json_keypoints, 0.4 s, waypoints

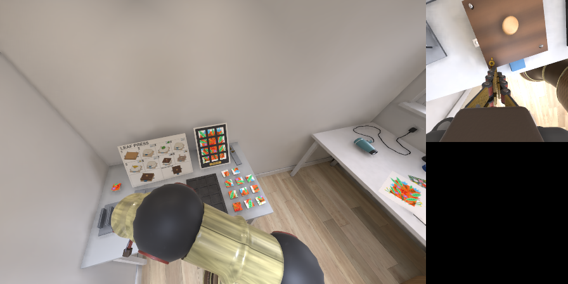R 216 504 71, 1 1 -100, -10 -99 -1, 0. Base. Camera 52 191 925, 68 -4 -73, -6 -100 0
{"arm": {"points": [215.6, 502.1, 191.1, 217.4, 513.5, 71.2, 215.4, 493.6, 71.0]}, "base": [0.0, 0.0, 0.000]}

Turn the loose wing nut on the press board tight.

{"arm": {"points": [260.4, 527.2, 190.6, 261.6, 538.9, 70.8, 259.6, 519.0, 70.5]}}
